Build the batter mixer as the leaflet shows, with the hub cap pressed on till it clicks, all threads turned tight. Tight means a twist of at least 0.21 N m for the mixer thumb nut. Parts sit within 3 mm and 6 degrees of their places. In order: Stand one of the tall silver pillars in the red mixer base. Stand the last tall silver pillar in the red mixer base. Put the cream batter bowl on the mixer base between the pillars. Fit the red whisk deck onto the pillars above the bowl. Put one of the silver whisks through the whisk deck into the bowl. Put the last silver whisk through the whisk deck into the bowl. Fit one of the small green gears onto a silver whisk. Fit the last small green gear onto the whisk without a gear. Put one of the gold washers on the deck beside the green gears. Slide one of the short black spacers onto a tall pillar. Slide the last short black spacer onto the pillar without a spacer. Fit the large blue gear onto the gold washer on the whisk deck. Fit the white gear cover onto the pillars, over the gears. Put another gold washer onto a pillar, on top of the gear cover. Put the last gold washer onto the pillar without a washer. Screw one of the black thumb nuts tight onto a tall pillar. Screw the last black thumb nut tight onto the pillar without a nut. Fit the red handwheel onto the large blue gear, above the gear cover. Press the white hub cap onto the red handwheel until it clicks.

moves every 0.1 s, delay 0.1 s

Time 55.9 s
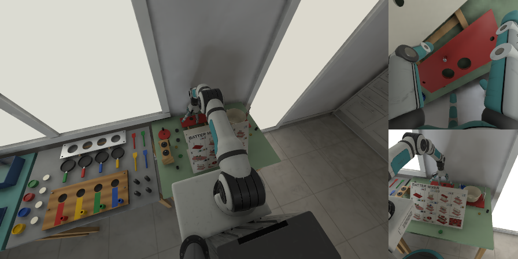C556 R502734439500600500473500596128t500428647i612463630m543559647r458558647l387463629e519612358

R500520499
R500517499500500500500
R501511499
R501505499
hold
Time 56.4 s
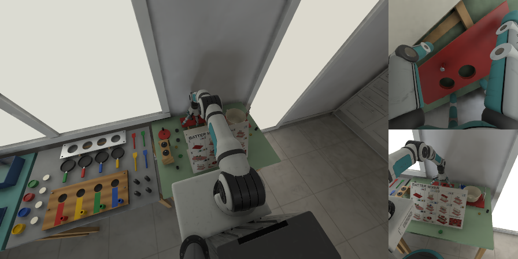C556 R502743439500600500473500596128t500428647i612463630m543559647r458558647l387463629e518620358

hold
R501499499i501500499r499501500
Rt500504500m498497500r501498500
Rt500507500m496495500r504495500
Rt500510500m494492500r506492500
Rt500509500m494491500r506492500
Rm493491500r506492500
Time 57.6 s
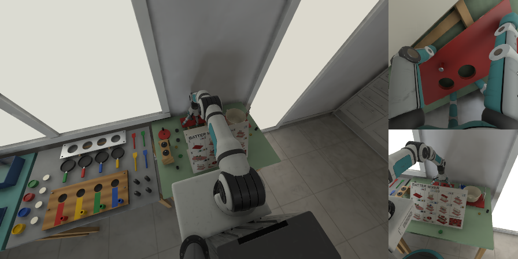C556 R502743439500600500473500596105t500437647i609465633m534548647r466548647l391465632e518620358

R501493499t500525496i493502505m487480496r513480496l506502505
R501483499500501500500t500526496i494502504m489479496r510480496l506502505
R503468500500503500500i494502504l506502504
R505454499500505500500i494502504m491480496r508481496l506502504
R509449498500508500500i494502504m492479496l506502504
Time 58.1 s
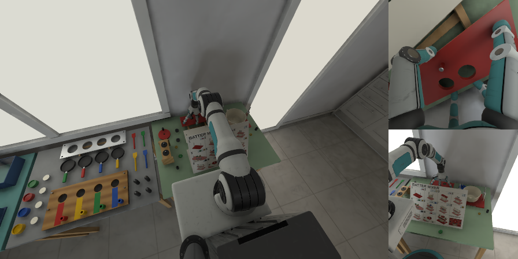C556 R502734439500600500476500597101t500437647i602467638m531547647r469547647l397467637e519608358

R512451498500512500500i493502504r507480496l507502504
R515458498499515500500
R516465498499516500500
R517472498500517500500
R518476497500519500500i493502504m493478496r506480496l507502504
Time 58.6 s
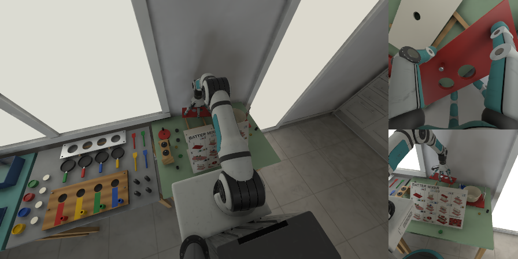C556 R509713439500600500500500600101t500437647i600467639m531547647r469547647l399467638e523591355

R518479497500519500500
R518482497499519500500
R519484497499519500500m494478496r505479496
R518486497500519500500
R518487497500518500500
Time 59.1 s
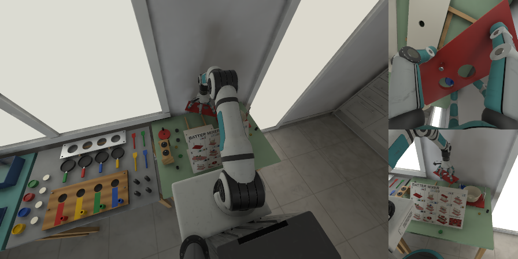C556 R518703438500600500535500594101t500437647i599467639m531547647r469547647l400467638e528583353

R518489498500518500500
R518491498500519500500m495477496r504479496
R518492497500519500500
R518491497500518500500
R518492497500518500500
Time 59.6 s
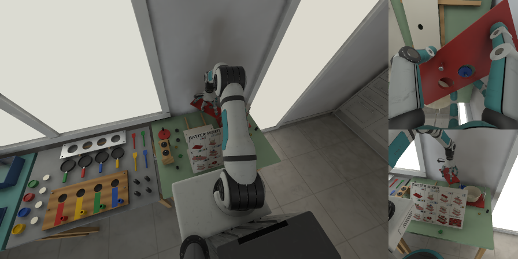C556 R528699437500600500565500576101t500436647i599467639m531546647r469546647l400467638e532579351

R519494497500519500500
R518494497500519500500m496477496r503479497
R518495497500519500500
R518496497500519500500
R518496497499518500500
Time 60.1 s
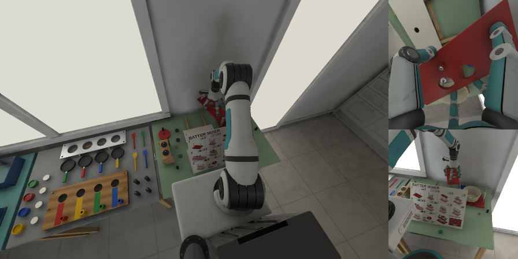C556 R537697436500600500588500548101t500436647i599467639m532546647r468546647l400467638e537577350

R518496497500518500500
R518497497500519500500m497477496r502479496
R517497497500519500500
R518496498500519499500
R518497498500519499500
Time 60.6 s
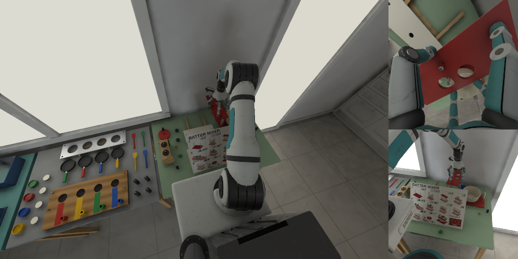C556 R546696435500600500599500515101t500436647i599467639m532546647r468546647l400467638e541576350

R517497497500519500500m498477496r501479497
R517497497500518500500
R518497497501518500500
R518497497501519500500
R518497497500519500500
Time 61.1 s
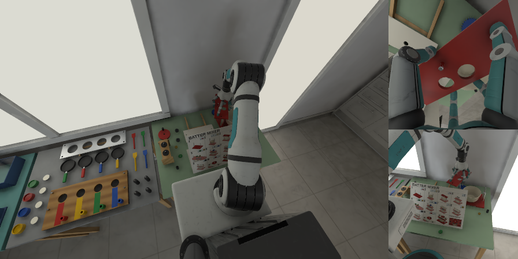C556 R556695434500600500598500480101t500436647i599467639m532546647r468546647l400467638e546575349

R517497497500519500500
R517497497500519500500i494503504m499477496r500479497
R517496497500518500500
R517497497500518500500
R518497497500519500500
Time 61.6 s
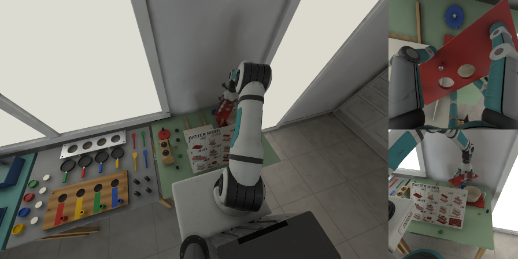C556 R565694433500600500585500448101t500436647i599467639m532546647r468546647l400467638e550576348

R518497497500519500500
R517497497501519500500m500477496r499479497
R517498497501518500500
R517498497500518500500
R517498497500519500500
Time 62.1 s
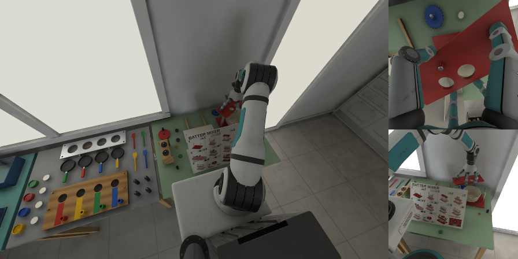C556 R574694432500600500562500422101t500436647i599467639m532546647r468546647l400467638e555576348

R518499497500519500500
R517502497500518500500
R516506496500517500500
R512510497500514500500i494503504m501477496r498479497
R507514498501509499500
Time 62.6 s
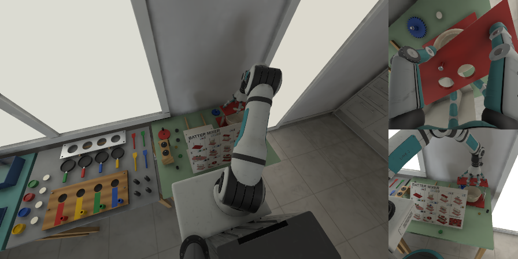C556 R584697430500600500533500405101t500436647i599467639m532546647r468546647l400467638e559580348

R503513498501504499500
R501506498
R500499499500500500500
hold
hold
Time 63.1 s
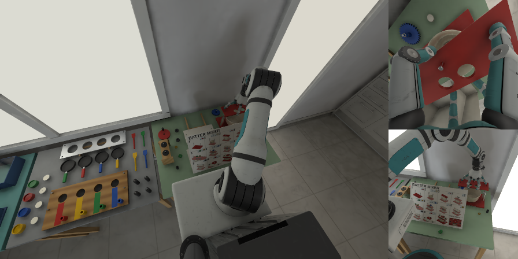C556 R585701430500600500527500404102t500436647i599467640m532546647r468546647l400467638e560582349

hold
Rm502477496r497479497
hold
R499498499
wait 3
R499499498
R499502498501500500500
R500503498
R500504497
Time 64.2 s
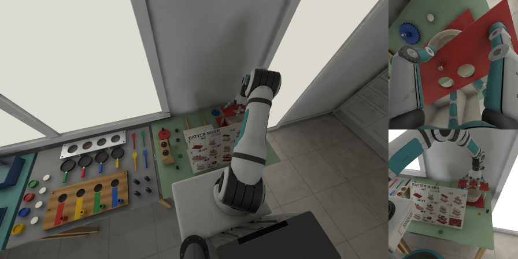C556 R585703430500600501527500404102t500436647i599467640m532546647r467546647l400467638e560582349

R500503497501501500500
R500504498m503477496r496479497
R500503499501500500500
R499504498
R499503498
